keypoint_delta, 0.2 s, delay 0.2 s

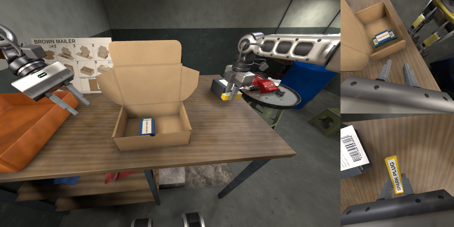R 273 289 445, 0 100 1, 24 1 -97, 23. L -281 220 276, 56 82 -14, -48 19 -85, 33. Base. Head -5 42. Camera 374, 0 67 74, 100 0 0

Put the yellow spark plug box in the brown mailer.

R441476424490500486510499510 L500500500 B500500500 E500500
